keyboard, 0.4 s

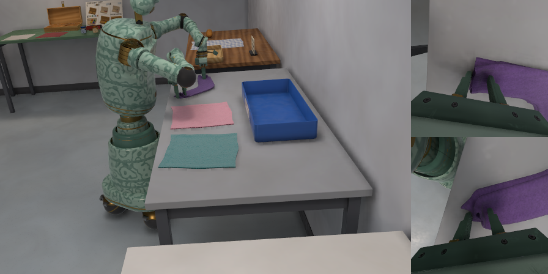R -180 696 2012, 4 100 2, 78 -5 62, 36. L -58 695 2325, 0 100 -5, 9 -5 -99, 36. Base. Camera 1510, -3 43 90, 100 7 0

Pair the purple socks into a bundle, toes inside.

R> d5 w5 x16 L> d1 s8 x16
